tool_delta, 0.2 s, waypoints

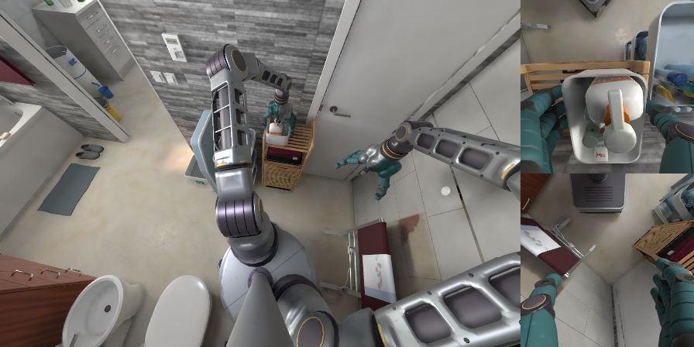R 510 805 378, 0 100 0, -56 0 83, 202, tips 0 -119 232, 37 116 235, 0 116 235, -37 116 235. L 125 963 853, 1 100 -1, -97 1 23, 166, tips 0 96 233, 37 -100 233, 0 -98 234, -37 -97 234. Camera 1923, 0 89 45, 100 0 0

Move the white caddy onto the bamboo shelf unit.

R500500500 L500503501499500500510t500508500i500496501m500495501r500495501
